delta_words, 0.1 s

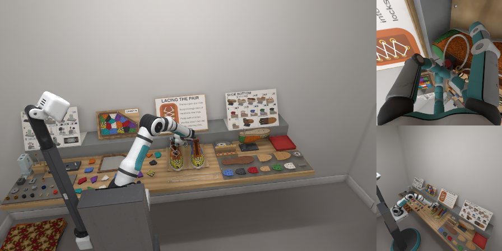R -144 1049 1505, -42 60 68, -72 22 -65, 0, tips 0 -8 133, 89 -29 145, 5 3 130, -7 8 134, -89 -29 145. Base. Camera 1203, -3 53 85, 100 5 0

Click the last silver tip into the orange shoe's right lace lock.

R down 10 near 1 tipaway 0 open 1t500517483i501500500m491490489r512485484l499500500 B500500500
